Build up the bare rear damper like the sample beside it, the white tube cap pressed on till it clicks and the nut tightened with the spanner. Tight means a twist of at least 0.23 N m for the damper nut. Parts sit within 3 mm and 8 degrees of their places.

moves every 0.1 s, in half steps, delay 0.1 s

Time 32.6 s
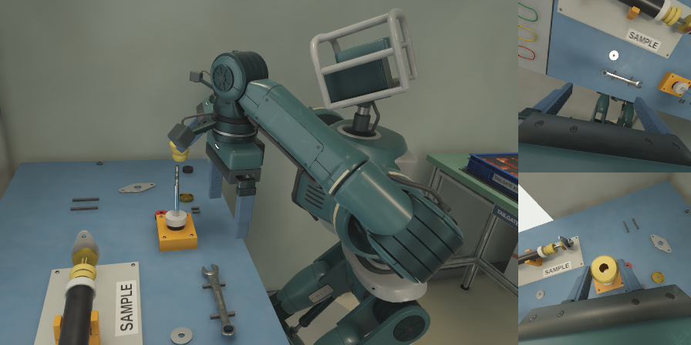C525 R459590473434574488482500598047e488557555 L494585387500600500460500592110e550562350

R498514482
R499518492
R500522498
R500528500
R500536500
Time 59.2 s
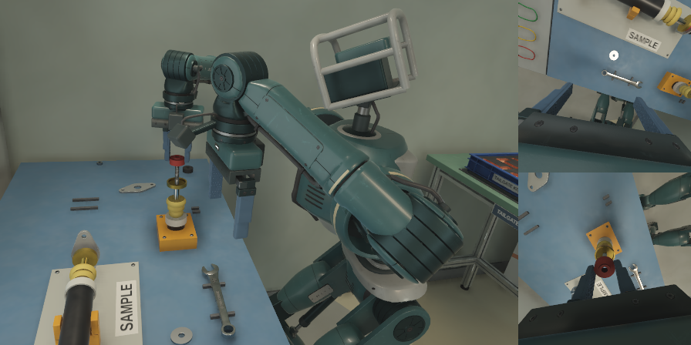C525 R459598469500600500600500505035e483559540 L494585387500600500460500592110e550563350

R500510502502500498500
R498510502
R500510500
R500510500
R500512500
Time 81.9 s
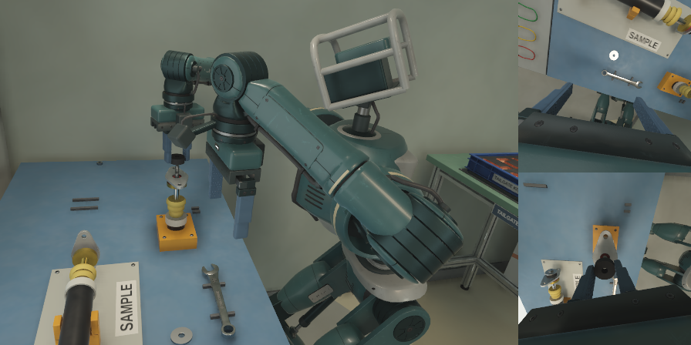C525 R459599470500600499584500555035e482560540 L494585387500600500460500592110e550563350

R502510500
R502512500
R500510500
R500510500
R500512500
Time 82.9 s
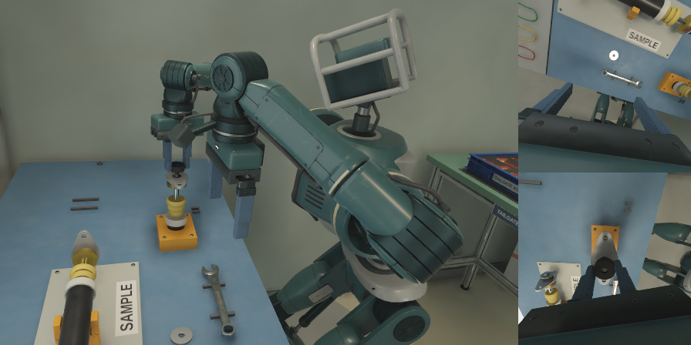C525 R459604470501600499584500555035e481563541 L494585387500600500460500592110e550563350

R500510500
R500510500
R500512500
R500512500
R500508500
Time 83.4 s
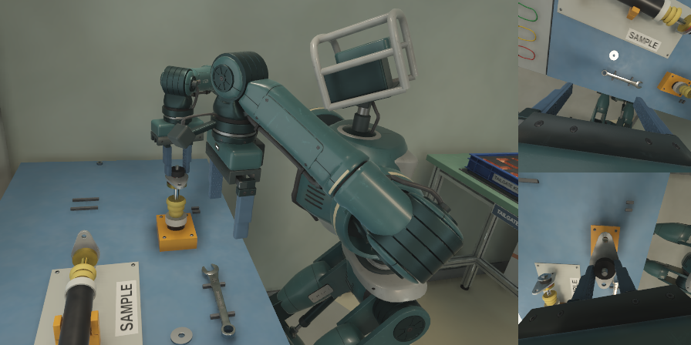C525 R459607470501600499584500555035e481564542 L494585387500600500460500592110e550563350

hold
hold
R500502500500500498518
hold
hold
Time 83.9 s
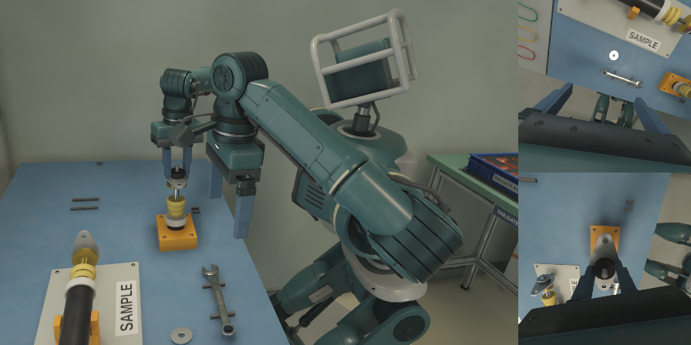C525 R459608470502600499584499555041e480565542 L494585387500600500460500592110e550563350

hold
hold
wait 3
R500478500 L494520501500500500460
R500456504500500502500 L486544500500500500460
R504446518e515470510 L478568499500498500460
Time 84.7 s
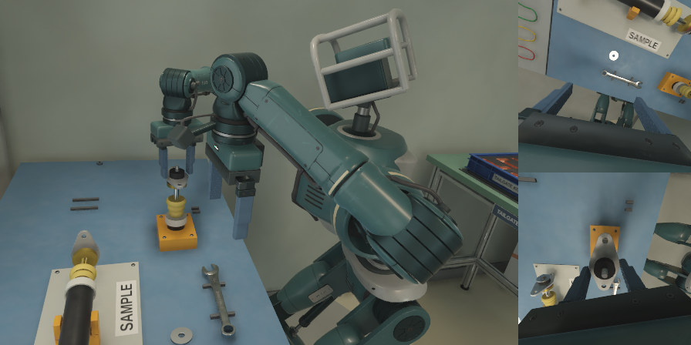C525 R459607470502600499584499555053e481564542 L494587388500600500460500592109e550563350

R506446538 L470584501500498500460
R509460565 L468590502498498500467
R514476585 L468594502
R515482597e528500583 L468594502500498502500e487522495
R515482597e542488584 L468594502e486518498
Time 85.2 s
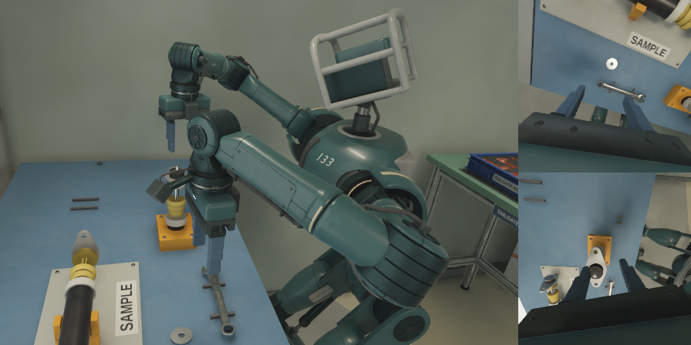C525 R461595483501600499584500555053e485560553 L486609388500600499459501591065e547571348

R515482597502500500500e543492580 L468594502500498502500e480520500
R515482597e543502576 L468594502500498500500
R515484597e549502573 L472582501500498500500
R515484597e554502570 L478566501
R517482595e558502564 L486544500
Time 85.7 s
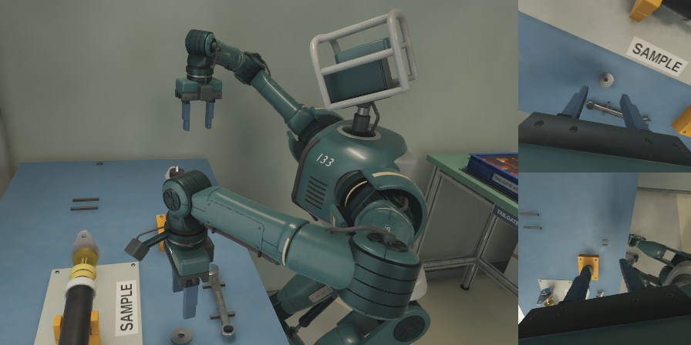C525 R466590509500600499584500555053e498559574 L478634389501600500458500591058e541576348

R515482595e559502558 L492526499
R514484591e554506550 L496510500
R514486583e549510545
R509490563e540508532
R505492544502500502500e524506519
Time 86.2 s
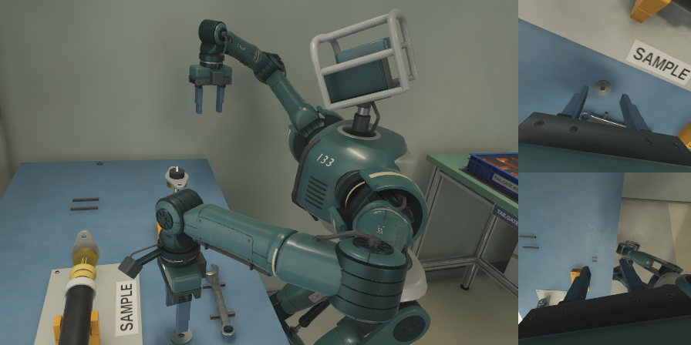C525 R470585535500600499584500555053e513561590 L476640389500600500457500590058e539577348

R503494522
R501498506 L500500500
hold
hold
L508520501
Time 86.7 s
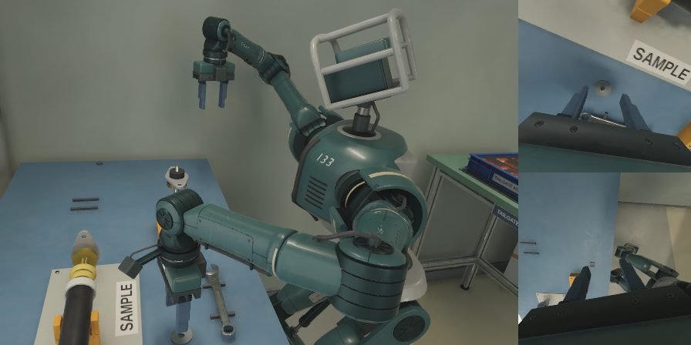C525 R471584540499600500584500555053e516562592 L476640389500600500457500590058e539577348

L512542503
L512550503
L508546503
L504536502
L502524500
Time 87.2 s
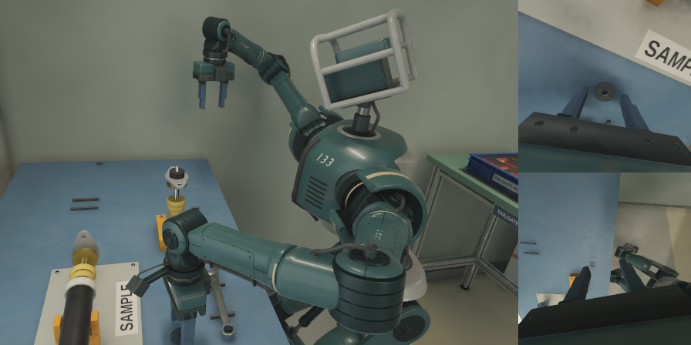C525 R471584540499600500584500555053e516562592 L479651389500600500457500590058e539581347

L500512500
L500504500
hold
L500500500500500500460
L500500500500500500460
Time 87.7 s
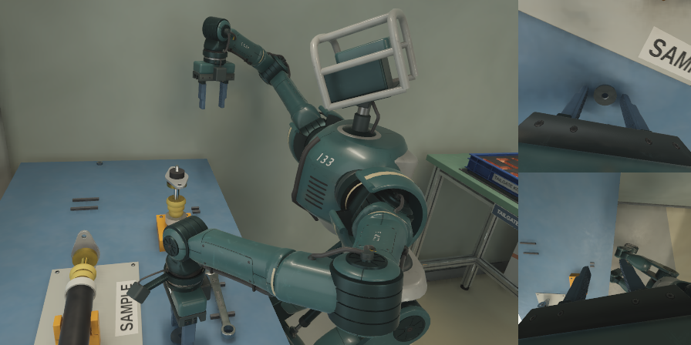C525 R471584540499600500584500555053e516562592 L479653389500600500457500590057e539582347

L500500500500500500460
L500500500500500500460
L500500500500500500490
L500500500500500500490
L500500500500500500490
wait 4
L498478504
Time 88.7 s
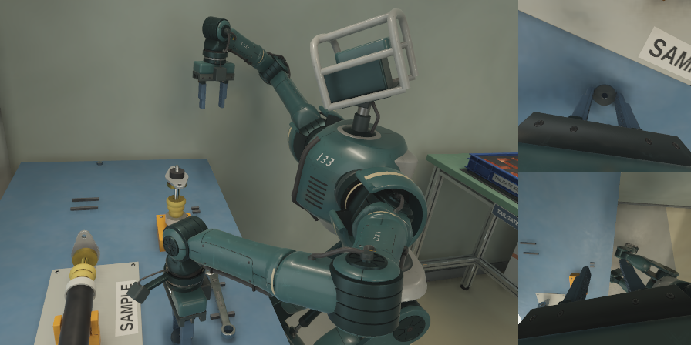C525 R471584540499600500584500555053e516562592 L479653389500600500457500590038e539582347

L495456513
L490440535
L484434556e467460524
L478430571e456450535
L477430577
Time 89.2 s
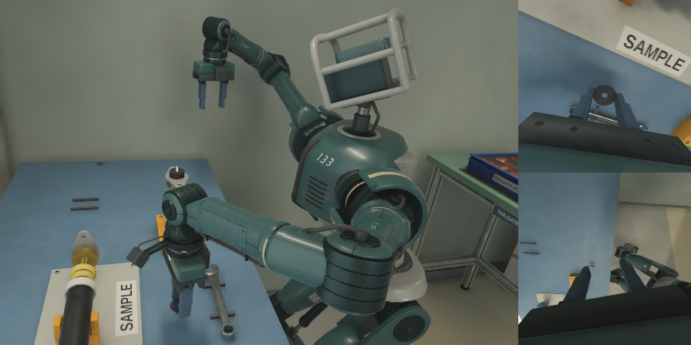C525 R471584540499600500584500555053e516562592 L476639398500600500457500590038e535577350

L477434579
L475432581
L476434585
L476440585
L474444586e455460568
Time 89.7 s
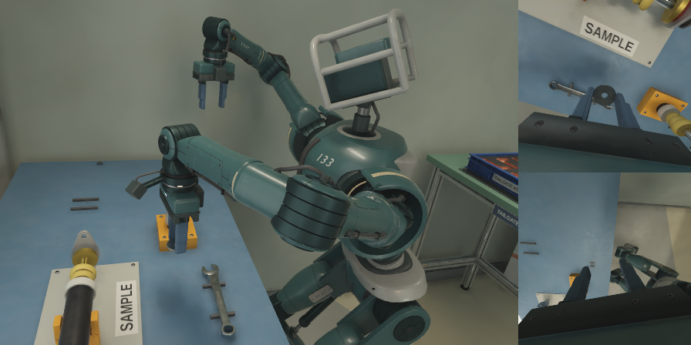C525 R471584540499600500584500555053e516562592 L470621420500600499457501590038e521565364

L472446588e460462571
L472448590e460468575
L472452592e463474579
L472456592e465478584
L472458592e470484586
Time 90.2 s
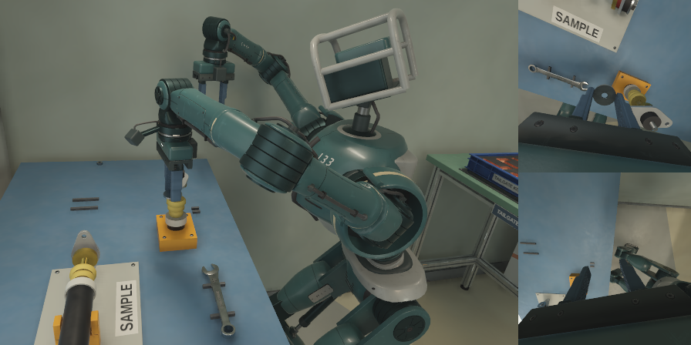C525 R471584540499600500584500555053e516562592 L462607444500600499457501590038e510556384

L475464583e477488581
L478470571
L485480548
L491488529502500502500
L495496511
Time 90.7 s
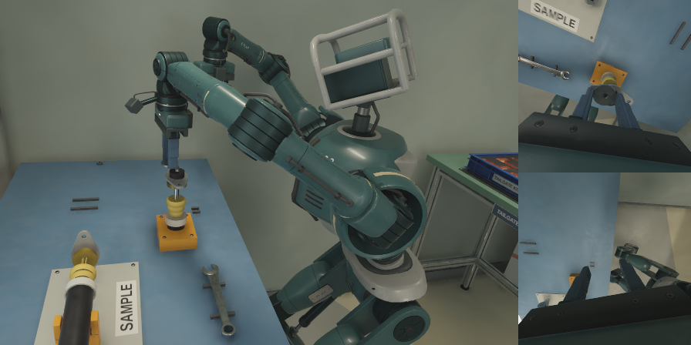C525 R471584540499600500584500555053e516562592 L457599463500600499457501590038e504553405

hold
hold
hold
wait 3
L510506515500500498500
L519512528
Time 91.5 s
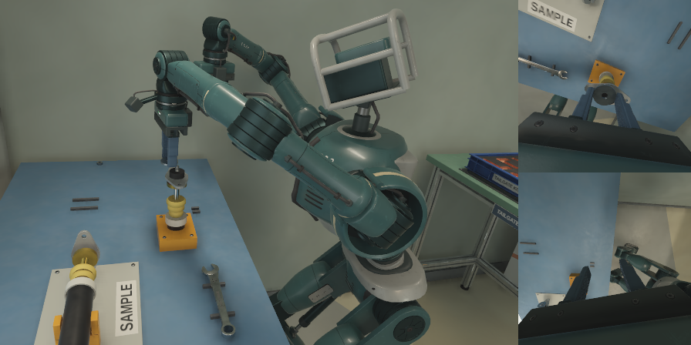C525 R471584540499600500584500555053e516562592 L456599464500600500457500590038e504553406

L520512530
L512506521
L505502509
L502502504500500498500
hold
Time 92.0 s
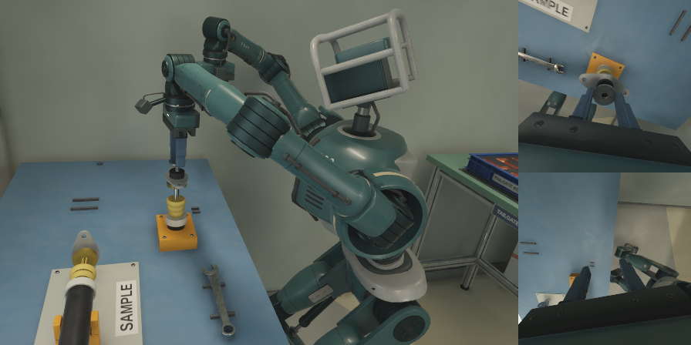C525 R471584540499600500584500555053e516562592 L460601469500600500457500590038e503553409

L500500500
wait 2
L500502500
L500504500500500502500
L500508500
L498510498
